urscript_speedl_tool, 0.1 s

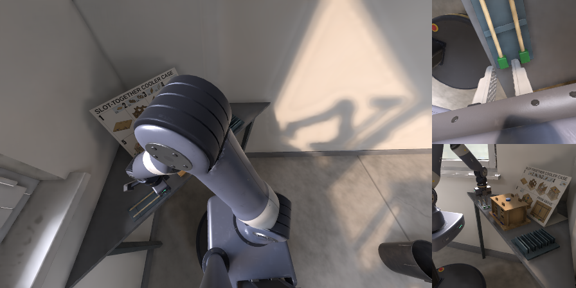R -222 643 185, 1 100 0, -69 1 73, 25. Base. Camera 1486, 0 84 54, 100 0 0

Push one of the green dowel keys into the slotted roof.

speedl(in_tool([0.004, -0.001, 0.063, 0.00, 0.00, 0.00]), a=5)
rq_move(197)
set_base([0.000, 0.000, 0.00])
